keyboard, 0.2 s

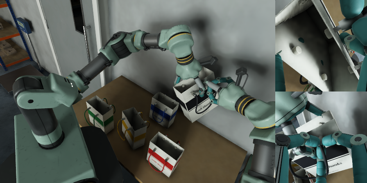R 293 410 502, -32 27 91, 84 53 13, 7, tips 0 -11 130, 10 5 132, -10 6 132. L 260 464 536, 46 89 2, 34 -16 -93, 70, tips 0 45 146, 31 -27 145, -34 -24 146. Base. Camera 1801, 4 68 73, 100 -6 0

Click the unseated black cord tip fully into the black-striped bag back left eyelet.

R> x2 L> x15
